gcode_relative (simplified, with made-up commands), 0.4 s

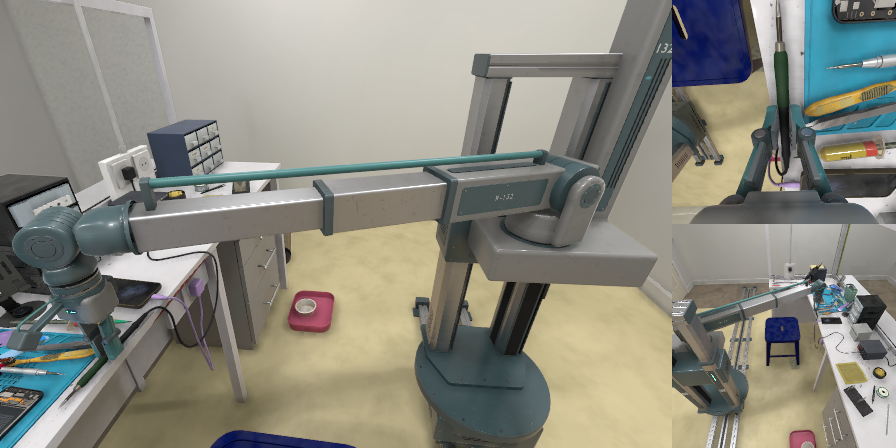R 417 -874 17, 0 0 -100, -7 -100 0, 11. Base. Camera 781 -444 476, -88 -7 -47, -7 100 0

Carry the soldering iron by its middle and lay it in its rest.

G91 G1 X-5.7 Y1.1 Z43.3 A0.0 B0.0 C0.0 S0.0
